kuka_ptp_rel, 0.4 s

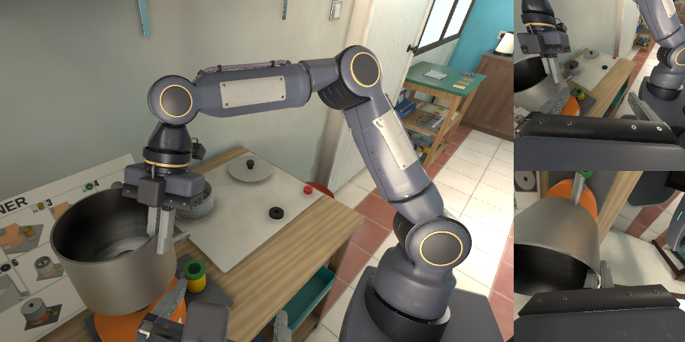R joints -3 39 36 71 -17 74 -54, 515 14 318, -2 44 -90, -100 -1 2, 5. L joints 3 -2 -2 115 46 70 65, 364 104 368, 12 -88 -47, -99 -6 -14, 110. Torso joints 505. Base. Camera 303 266 689, 19 -79 -59, -96 -27 5

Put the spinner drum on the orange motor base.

R: PTP_REL {A1 2.15, A2 2.32, A3 -1.35, A4 6.26, A5 -1.25, A6 -8.07, A7 -1.47}
R: GRIP(0.0)
